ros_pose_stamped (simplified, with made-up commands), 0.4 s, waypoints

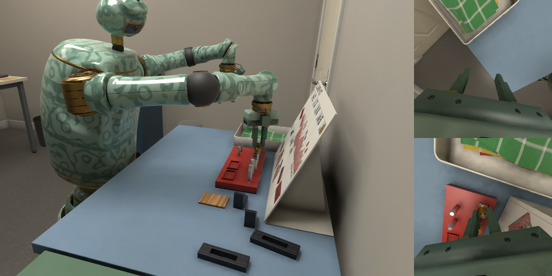R 625 -42 56, 0 0 -100, 96 27 0, 19. L 514 236 144, 0 -1 -100, -90 -44 0, 55. Base. Camera 467 -986 430, -2 93 -36, 100 3 2
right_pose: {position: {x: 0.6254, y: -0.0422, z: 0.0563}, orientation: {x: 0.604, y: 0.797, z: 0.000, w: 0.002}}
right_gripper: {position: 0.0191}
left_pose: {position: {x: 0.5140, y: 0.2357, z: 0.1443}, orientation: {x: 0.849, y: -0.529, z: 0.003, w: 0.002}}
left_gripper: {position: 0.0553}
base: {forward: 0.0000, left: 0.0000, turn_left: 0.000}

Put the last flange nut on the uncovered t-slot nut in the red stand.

right_pose: {position: {x: 0.6255, y: -0.0431, z: 0.0565}, orientation: {x: 0.604, y: 0.797, z: 0.000, w: 0.002}}
right_gripper: {position: 0.0341}
left_pose: {position: {x: 0.5140, y: 0.2356, z: 0.1444}, orientation: {x: 0.849, y: -0.529, z: 0.003, w: 0.002}}
base: {forward: 0.0001, left: -0.0002, turn_left: 0.000}
